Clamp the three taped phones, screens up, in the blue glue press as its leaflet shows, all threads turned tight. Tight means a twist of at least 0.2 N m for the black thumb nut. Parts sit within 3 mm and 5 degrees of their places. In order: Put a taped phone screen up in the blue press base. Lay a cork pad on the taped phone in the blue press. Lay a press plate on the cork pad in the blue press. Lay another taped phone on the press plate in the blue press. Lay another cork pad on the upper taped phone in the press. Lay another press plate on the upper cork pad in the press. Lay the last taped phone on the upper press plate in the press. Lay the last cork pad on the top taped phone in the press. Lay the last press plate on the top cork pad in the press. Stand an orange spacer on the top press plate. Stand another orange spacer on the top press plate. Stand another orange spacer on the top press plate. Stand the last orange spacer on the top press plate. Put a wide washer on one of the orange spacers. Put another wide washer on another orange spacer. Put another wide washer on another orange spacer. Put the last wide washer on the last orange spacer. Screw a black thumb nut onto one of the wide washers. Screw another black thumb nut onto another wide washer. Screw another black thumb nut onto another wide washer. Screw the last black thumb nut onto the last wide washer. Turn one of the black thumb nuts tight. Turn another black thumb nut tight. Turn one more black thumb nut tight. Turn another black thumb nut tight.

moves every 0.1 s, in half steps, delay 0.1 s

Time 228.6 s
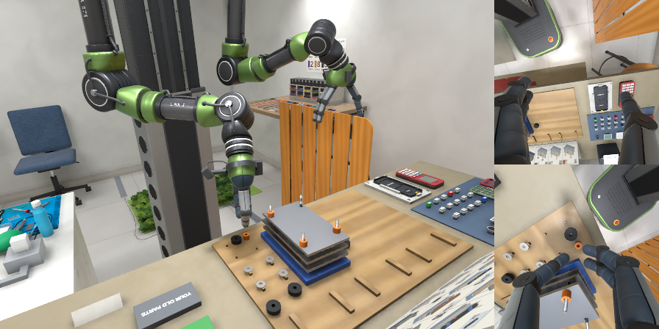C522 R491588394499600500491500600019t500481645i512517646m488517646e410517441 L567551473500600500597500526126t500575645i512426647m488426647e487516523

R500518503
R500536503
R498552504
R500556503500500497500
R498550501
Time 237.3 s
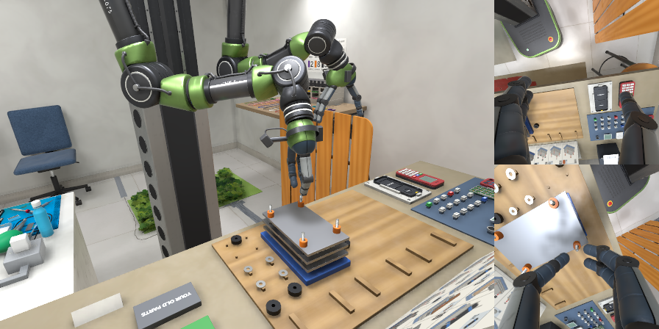C522 R525572399502600505491495599020t500481646i512518647m488518646e438515434 L567551473500600500597500526126t500575645i512426647m488426647e487516523

hold
Rt500497501i500502501m500503502
Rt500484504i500516504m500516505
Rt500466505i500531504m500532505
Rt500454500i500547500m500547500
Rt500459496i500538497m500538497
Ri500528495m500528495
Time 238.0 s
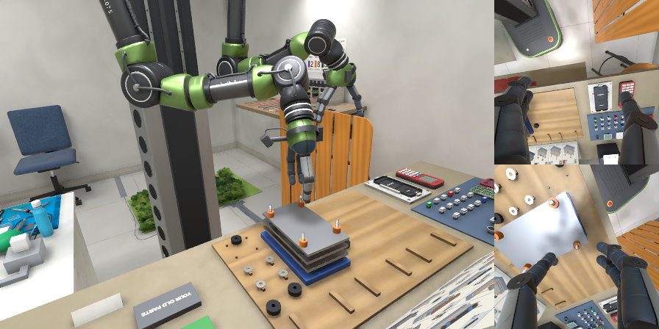C522 R525572399502600505491495599079t500451651i512546652m488546652e438515434 L567551473500600500597500526126t500575645i512426647m488426647e487516523

Ri500513496m500513496
hold
hold
R491500489500496500500t500508500i500492500m500493500
R484500477499494498500t500511500i500488500m500488500
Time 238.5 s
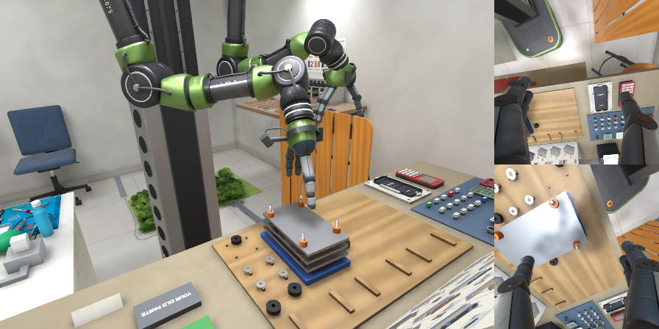C522 R525572399502600505491495599126t500425646i512574647m488573647e438515434 L567551473500600500597500526126t500575645i512426647m488426647e487516523

R476502468499492498500t500510499i500488500m500489500
R473502460499490498500t500509499i500490499m500490499
R468502451497486500500t500510499i500489499m500490499
R463504442497484500500t500511500i500489500m500489500
R459504438497482500500t500512500i500488500m500488500
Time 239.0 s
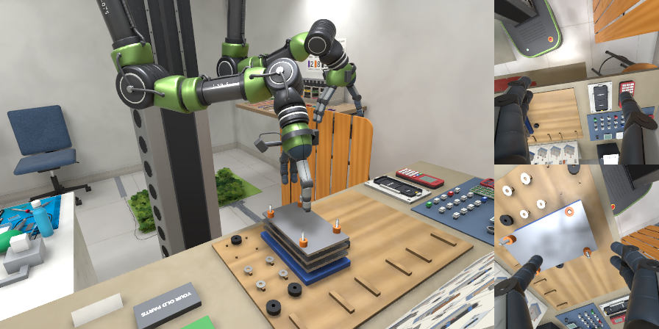C522 R521573392503600505485496599099t500441646i512556646m488557647e435516433 L567551473500600500597500526126t500575645i512426647m488426647e487516523

R458504436497482500500t500512498i500487495m500488496
R457506435497482500500t500512494i500488492m500488493
R457508435497482500500t500512488i500486485m500487486
R455510433497480500500t500513486i500489488m500488487
R457512435497480500500t500511489i500490492m500489491
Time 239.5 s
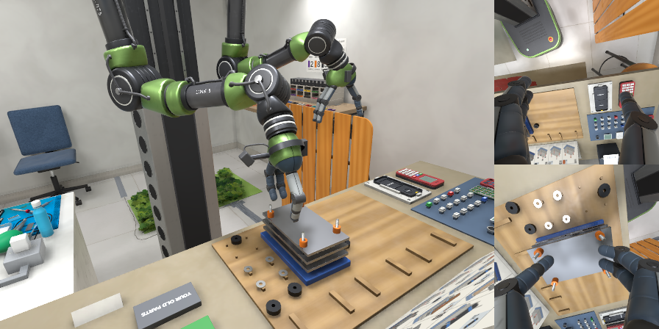C522 R513574379502600504472497596060t500460640i512536638m488537640e430517433 L567551473500600500597500526126t500575645i512426647m488426647e487516523

R457516435497480500500t500511494i500490497m500490496
R458520436496480501500t500510498i500494499m500494499
R460526442496478501500t500505500i500495500m500495500
R464534447496478501500t500505500i500496500m500495500
R468540451497478500500t500501500i500499500m500499500
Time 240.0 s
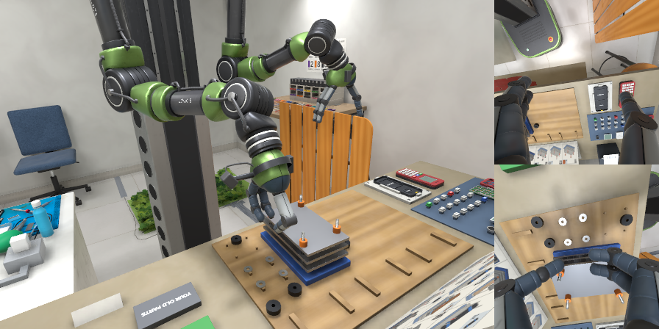C522 R504578366501600502458498591031t500476629i512524630m488524631e427517432 L567551473500600500597500526126t500575645i512426647m488426647e487516523

R470544455497478500500t500504498i500497499m500497499
R478542467497482500500t500501500i500499500m500499500
R484540477497486500500t500503499i500498499m500497499
R491536489497488500500t500500501i500500501m500499500
R493530495497490500500t500502499i500498499m500498499
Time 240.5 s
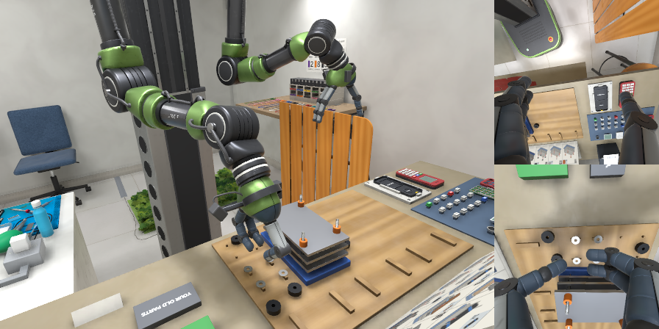C522 R499587357500600501446499584025t500479629i512521630m488521630e427517430 L567551473500600500597500526126t500575645i512426647m488426647e487516523

R496520498t500500501i500500501m500500501
R497510500
hold
hold
hold
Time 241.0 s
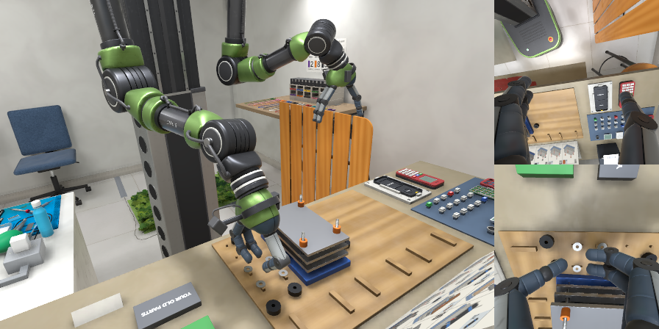C522 R498591356500600500442500582024t500479630i512520631m488520631e427517429 L567551473500600500597500526126t500575645i512426647m488426647e487516524

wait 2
R498516501
R498534501
R497552500
R499556498
R499552498
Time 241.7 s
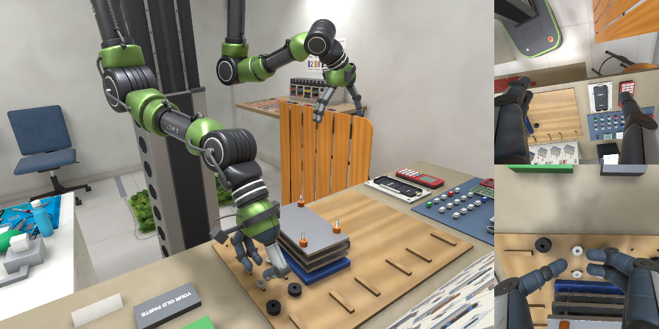C522 R498596356500600500442500582024t500479630i512520631m488520631e428516429 L567551473500600500597500526126t500575645i512426647m488426647e487516523

R498540501
R498524501500500500500
hold
hold
Rt500504500i500495500m500495500
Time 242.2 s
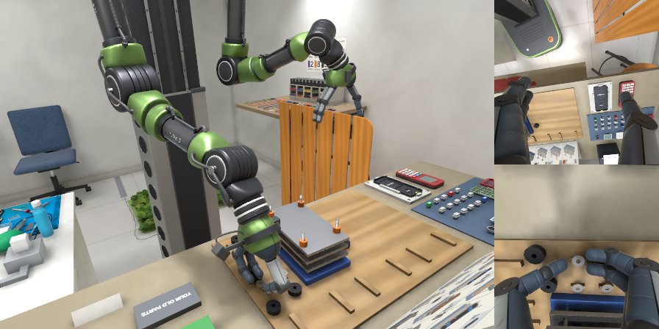C522 R498603356500600500442500582024t500479630i512520631m488520631e430516426 L567551473500600500597500526126t500575645i512426647m488426647e487516524

Rt500505500
Rt500505500i500495500m500495500
Rt500505500i500495500m500495500
Rt500505500i500495500m500495500
Rt500505500i500495500m500495500
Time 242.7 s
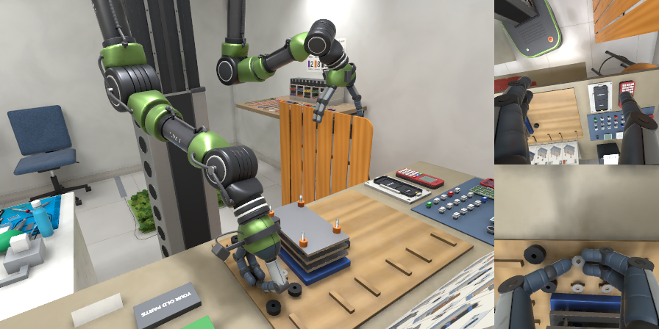C522 R498603356500600500442500582012t500485630i512514631m488514631e430516426 L567551473500600500597500526126t500575645i512426647m488426647e487516524

Rt500501500i500495500m500495500
Rt500499500i500495500m500495500
Ri500495500m500494500
Rt500501500i500497500m500497500
Rt500504499i500499499m500499499
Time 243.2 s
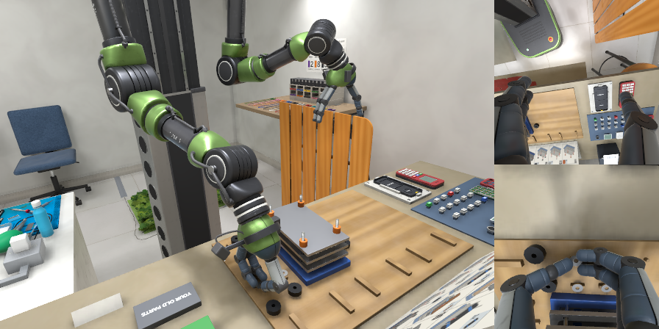C522 R498603356500600500442500582004t500486630i512508631m488507631e430516427 L567551473500600500597500526126t500575645i512426647m488426647e487516524

Rt500506498i500498498m500498498
hold
hold
Rt500504498
hold
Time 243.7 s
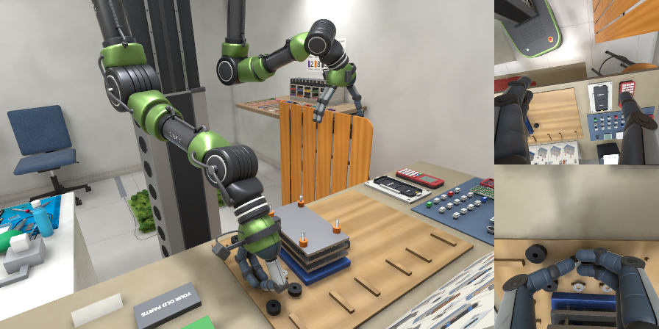C522 R499603356500600500442500582001t500489629i512508631m488507631e430516426 L567551473500600500597500526126t500575645i512426647m488426647e487516523

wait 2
R497498503
R497496503
R498492504
R498472504
R501448504
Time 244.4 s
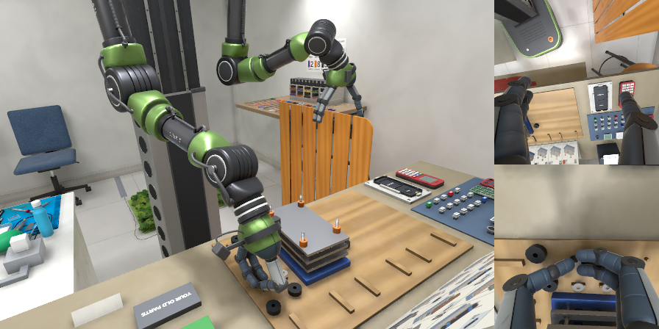C522 R499603356500600500442500582001t500489629i512508631m488507631e430516427 L567551473500600500597500526126t500575645i512426647m488426647e487516524

R511418507499500498500
R525398511497500497500
R548392520
R570400528496500498500
R589418535496500498500
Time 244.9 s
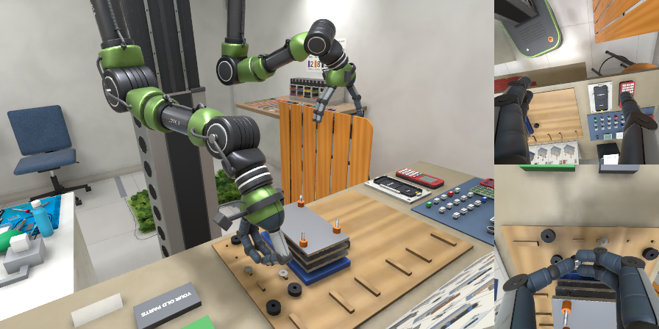C522 R502587357501600499442502582001t500489629i512508631m488507631e428517430 L567551473500600500597500526126t500575645i512426647m488426647e487516524

R594438539496500498500
R581466535497500497500
R560490526
R531502516499500498500
hold
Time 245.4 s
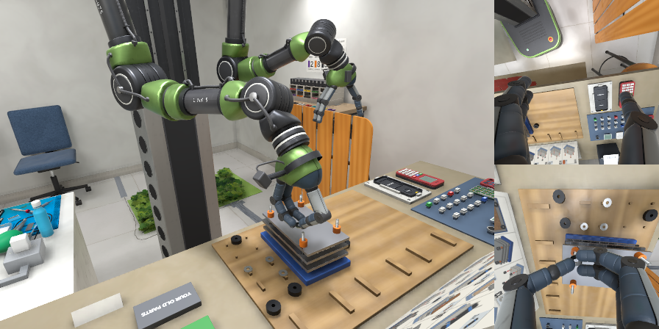C522 R519576364502600496442504582001t500489629i512508631m488507631e435515428 L568551473500600500597500526126t500575645i512426647m488426647e487516524

R503500503
hold
hold
hold
hold
R493502498506500498500
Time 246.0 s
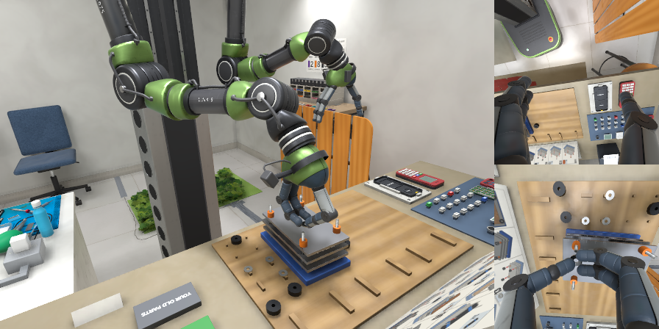C522 R521577365503600496442505582001t500489629i512508631m488507631e436515427 L567551473500600500597500526126t500575645i512426647m488426647e487516524

R491502495513500497500
R488504492515500496500
R492506494513500497500
R493512495
R497514500
